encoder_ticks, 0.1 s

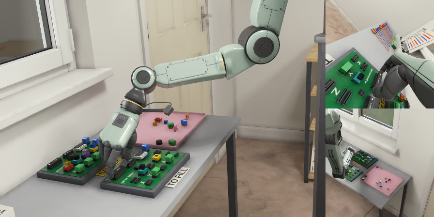R joints -56 9 76 29 -55 -72, 314 493 46, 23 11 -97, -38 93 2, 29, tips 17 23 148, 20 88 150, 8 55 76, -14 52 67. Torso joints 770. Camera -623 1045 576, 75 -58 -32, -64 -77 -9
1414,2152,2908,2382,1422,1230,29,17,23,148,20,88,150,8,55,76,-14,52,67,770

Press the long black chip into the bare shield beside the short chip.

1416,2155,2889,2387,1432,1220,14,19,41,145,22,69,146,8,54,76,-14,52,67,770
